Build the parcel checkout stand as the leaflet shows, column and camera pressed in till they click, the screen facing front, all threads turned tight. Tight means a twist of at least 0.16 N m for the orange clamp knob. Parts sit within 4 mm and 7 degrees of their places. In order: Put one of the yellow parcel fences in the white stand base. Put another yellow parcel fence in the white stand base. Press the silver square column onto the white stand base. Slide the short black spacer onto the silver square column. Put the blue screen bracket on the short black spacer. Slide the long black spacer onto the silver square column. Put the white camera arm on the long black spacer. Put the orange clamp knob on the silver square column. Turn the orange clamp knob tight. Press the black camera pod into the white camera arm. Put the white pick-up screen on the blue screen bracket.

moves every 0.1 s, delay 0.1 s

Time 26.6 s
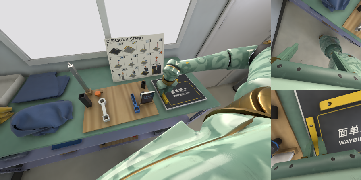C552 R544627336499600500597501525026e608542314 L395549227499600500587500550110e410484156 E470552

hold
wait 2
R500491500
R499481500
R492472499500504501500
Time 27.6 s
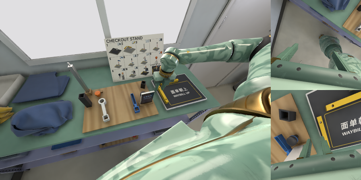C552 R534611337495600500599505511030e606538316 L395549227499600500587500550110e410484156 E470552

R453478501498517504500
R453478501497517505500
R453478501497517505504
R453478502497517504500
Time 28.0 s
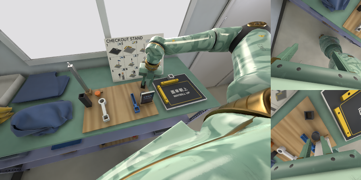C552 R513601337489599498598510484031e592534326 L395549227499600500587500550110e410484156 E470552

R453477502497517504500
R453477501497517504500
R453478501497517504503
R453478502496517505500
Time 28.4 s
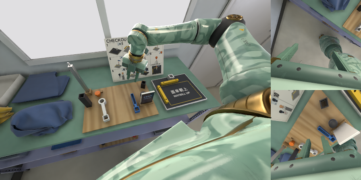C552 R492591338483598496590514458037e576532333 L395549227499600500587500550110e410484156 E470552

R453477502496516505500
R454477502496516504500
R454477502496517504503
R453477502496517504500
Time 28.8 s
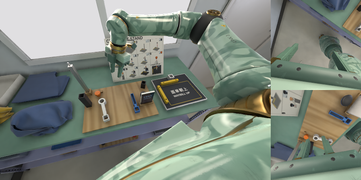C552 R471581339476597494575515436040e559529336 L395549227499600500587500550110e410484156 E470552

R453477502496516504500
R454477502495516504500
R454477502495516504503
R454478502495516504500
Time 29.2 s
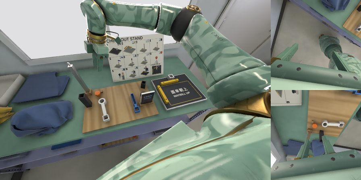C552 R450571339470595493556511418043e541527335 L395549227499600500587500550110e410484156 E470552

R453477502495517504500
R453476503494517504500
R455478503494516504503
R459485502495514503500
